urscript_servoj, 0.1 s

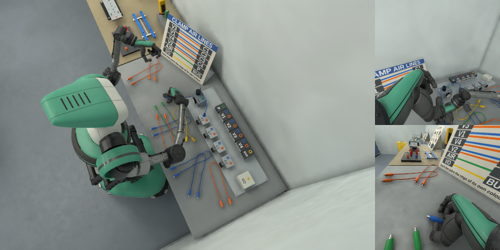R joints 64 8 -76 74 85 -49 2, 432 191 -3, -43 26 -87, 51 86 0, 15, tips 17 26 106, 17 68 107, 6 44 75, -10 40 66, -21 39 59. L joints 28 35 32 129 84 -99 35, 409 258 326, 9 -70 -71, -98 8 -20, 13, tips 17 -27 106, 17 -67 108, 7 -43 74, -10 -41 66, -22 -39 60. Torso joints 229. Base. Camera 222 -551 1425, 16 33 -93, 90 -43 0
servoj([1.1238, 0.1400, -1.3333, 1.2853, 1.4755, -0.8629, 0.0324]) # right
rq_move(216) # right
set_thumb([0.017, 0.026, 0.106]) # right
set_index([0.017, 0.068, 0.107]) # right
set_middle([0.006, 0.044, 0.075]) # right
set_ring([-0.010, 0.040, 0.066]) # right
set_little([-0.021, 0.039, 0.059]) # right
servoj([0.4811, 0.6051, 0.5546, 2.2544, 1.4659, -1.7245, 0.6126]) # left
rq_move(221) # left
set_thumb([0.017, -0.027, 0.106]) # left
set_index([0.017, -0.067, 0.108]) # left
set_middle([0.007, -0.043, 0.074]) # left
set_ring([-0.010, -0.041, 0.066]) # left
set_little([-0.022, -0.039, 0.060]) # left
set_torso([0.229])
set_base([0.000, 0.000, 0.0000])

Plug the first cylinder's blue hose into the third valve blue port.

servoj([1.1236, 0.1396, -1.3329, 1.2840, 1.4763, -0.8627, 0.0312]) # right
rq_move(218) # right
set_thumb([0.017, 0.028, 0.106]) # right
set_index([0.017, 0.067, 0.108]) # right
rq_move(220) # left
set_base([0.000, 0.000, -0.0001])
